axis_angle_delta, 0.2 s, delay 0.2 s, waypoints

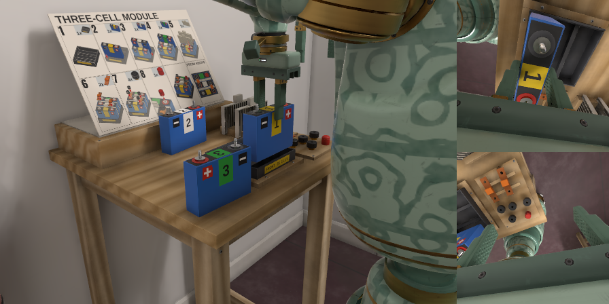R 370 -245 218, 1 0 -100, -17 -98 0, 110. L 329 8 133, -1 0 -100, 100 -1 -1, 36. Base. Camera -107 615 336, 63 -69 -36, -74 -67 -2

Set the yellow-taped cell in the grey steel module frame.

right position: 0.0 0.0 0.1; rotation: -0.47 0.04 0.88 0.5
left position: 0.0 -0.1 0.0; rotation: -0.16 0.14 0.98 0.9; gripper: 2.6
base: 0.0 0.0 0.0
